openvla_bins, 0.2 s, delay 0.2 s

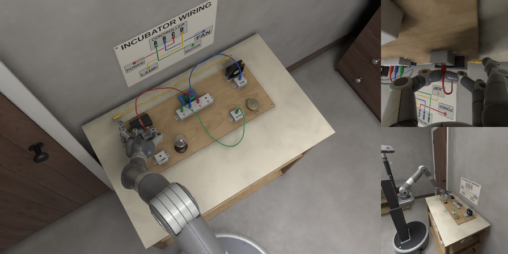R -190 13 1482, 0 -58 81, -100 2 2, 4, tips 0 -17 158, 30 95 176, 0 11 161, -30 95 176. Base. Camera 1453, 0 -35 -94

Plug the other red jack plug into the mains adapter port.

128 128 127 128 128 128 0 128 122 132 128 128 128 128 137 135 128 128 128 128 128 128
